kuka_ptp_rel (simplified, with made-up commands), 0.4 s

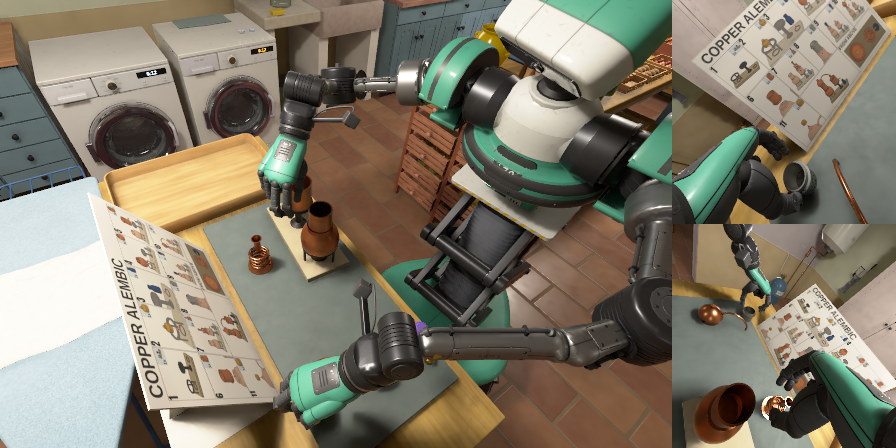R joints 61 65 -31 116 74 -78 14, 531 -244 202, -1 1 -100, 90 44 -1, 31, tips 15 23 124, 24 68 125, 6 69 125, -10 40 66, -21 39 59. L joints 94 22 -85 64 73 -51 15, 705 43 87, 0 -1 -100, -87 50 0, 54, tips 15 -12 125, 24 -81 125, 6 -81 125, -10 -40 66, -21 -39 59. Torso joints 156. Camera 818 180 694, -48 -49 -73, -75 66 5

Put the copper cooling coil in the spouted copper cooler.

R: PTP_REL {A1 3.23, A2 -5.91, A3 -5.59, A4 -0.53, A5 -20.78, A6 -10.57, A7 29.67}
R: GRIP(31.0)
R: SET_thumb({thumb_x -1.0, thumb_y -4.2, thumb_z 2.0})
R: SET_index({index_x 0.0, index_y 3.4, index_z 0.0})
R: SET_middle({middle_x 0.0, middle_y 2.7, middle_z 2.0})
R: SET_ring({ring_x 0.0, ring_y 1.0, ring_z 1.0})
R: SET_little({little_x 0.2, little_y 0.0, little_z 1.0})
L: GRIP(53.8)
